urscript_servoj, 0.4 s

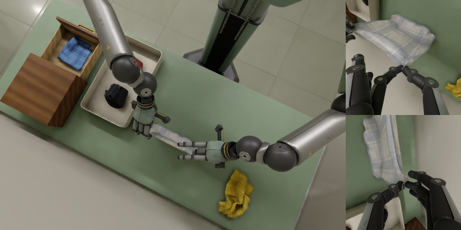R joints 58 39 -71 99 -57 -40 127, 625 -119 1016, 51 18 -84, 86 -4 51, 0, tips 0 -7 142, 23 19 146, 0 10 143, -23 20 146. L joints 45 36 -47 92 -65 -27 45, 623 104 1023, 36 -43 -83, -21 83 -52, 0, tips 0 6 142, 23 -89 140, 0 -6 148, -23 -78 145. Torso joints 909. Base. Camera 622 -5 1783, -12 -6 -99, -46 89 0
servoj([1.0076, 0.6792, -1.2431, 1.7348, -0.9900, -0.7036, 2.2176]) # right
rq_move(255) # right
set_thumb([0.000, -0.007, 0.142]) # right
set_index([0.023, 0.019, 0.146]) # right
set_middle([0.000, 0.010, 0.143]) # right
set_ring([-0.023, 0.020, 0.146]) # right
servoj([0.7843, 0.6223, -0.8230, 1.6100, -1.1365, -0.4671, 0.7797]) # left
rq_move(255) # left
set_thumb([0.000, 0.006, 0.142]) # left
set_index([0.023, -0.089, 0.140]) # left
set_middle([0.000, -0.006, 0.148]) # left
set_ring([-0.023, -0.078, 0.145]) # left
set_torso([0.909])
set_base([0.000, 0.000, 0.0000])

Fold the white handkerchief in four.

servoj([1.0133, 0.6501, -1.2446, 1.6678, -0.9820, -0.6838, 2.1844]) # right
set_thumb([0.000, 0.003, 0.137]) # right
set_index([0.023, 0.020, 0.146]) # right
set_middle([0.000, -0.004, 0.137]) # right
set_ring([-0.023, 0.020, 0.147]) # right
servoj([0.8146, 0.5905, -0.8392, 1.5265, -1.1361, -0.4481, 0.7251]) # left
set_thumb([0.000, -0.016, 0.129]) # left
set_middle([0.000, 0.036, 0.116]) # left
